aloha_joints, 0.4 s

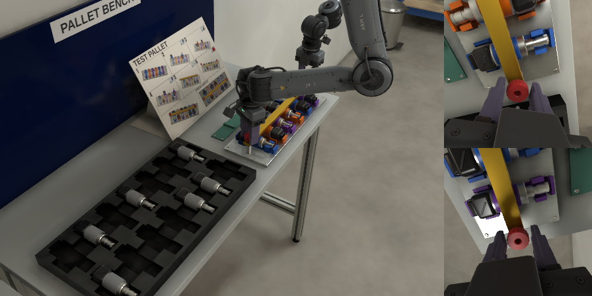R joints -32 39 -54 118 18 -69 -17, 67 -158 78, 0 -1 -100, 89 -45 0, 39. L joints -28 13 0 109 -53 -75 -81, 227 242 79, 0 -1 -100, -65 76 -1, 39. Torso joints 706. Base. Camera 87 1380 948, 15 -77 -63, -98 -20 0
[-0.484, 0.221, 0.007, 1.904, -0.932, -1.310, -1.417, 0.41, -0.553, 0.682, -0.934, 2.061, 0.309, -1.207, -0.302, 0.42, 0.706, 0.000, 0.000, 0.000]

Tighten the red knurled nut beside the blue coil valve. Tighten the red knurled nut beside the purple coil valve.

[-0.551, 0.086, 0.039, 1.942, -0.517, -1.372, -0.969, 0.41, -0.290, 0.814, -1.180, 2.066, 0.008, -1.215, -0.744, 0.42, 0.706, 0.000, 0.000, 0.000]
